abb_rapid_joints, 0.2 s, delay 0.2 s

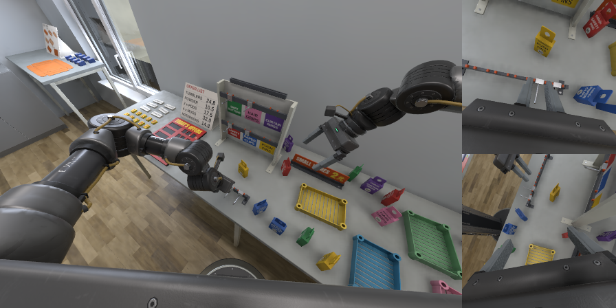R joints 119 51 -123 112 -47 28 -114, 494 -252 293, -1 50 -87, 100 2 0, 110. L joints 78 18 -102 121 -65 -50 -28, 473 40 119, 49 -30 -82, -52 -86 0, 25. Torso joints 780. Base. Camera 128 4 693, 65 4 -76, 6 -100 0
T_ROB_R: MoveAbsJ [119.2,51.2,-123.4,111.5,-46.6,27.8,-114.5], vmax, fine, tool0;
T_ROB_R: g_MoveTo 110.0;
T_ROB_L: MoveAbsJ [77.9,18.1,-102.5,120.8,-64.9,-50.5,-28.5], vmax, fine, tool0;
T_ROB_L: g_MoveTo 24.8;
Set_torso [779.8];
Set_base [0.0,0.0,0.0];

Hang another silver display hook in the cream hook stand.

T_ROB_R: MoveAbsJ [115.7,60.4,-123.3,113.0,-42.4,20.5,-107.6], vmax, fine, tool0;
T_ROB_L: MoveAbsJ [69.7,20.1,-106.2,117.5,-52.2,-57.9,-42.4], vmax, fine, tool0;
Set_base [-0.1,0.0,0.0];
